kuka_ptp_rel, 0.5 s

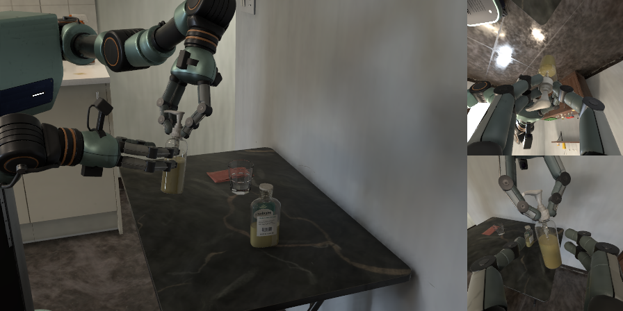R joints 34 18 98 77 -79 46, 630 -133 1118, 45 85 -27, 89 -45 5, 62, tips 0 -40 145, 12 39 147, -12 39 147. L joints 86 -21 31 27 -106 -160, 645 -89 1152, -3 -48 -88, 98 -17 5, 12, tips 0 18 145, 12 -11 147, -12 -11 146. Torso joints 682. Camera 1106 -795 1427, -41 83 -36, 90 45 1

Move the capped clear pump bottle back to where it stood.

R: PTP_REL {A1 -0.90, A2 4.39, A3 1.36, A4 4.13, A5 0.88, A6 0.70}
R: GRIP(62.3)
L: PTP_REL {A1 -9.19, A2 5.41, A3 14.75, A4 -4.58, A5 -2.30, A6 7.56}
L: GRIP(0.4)
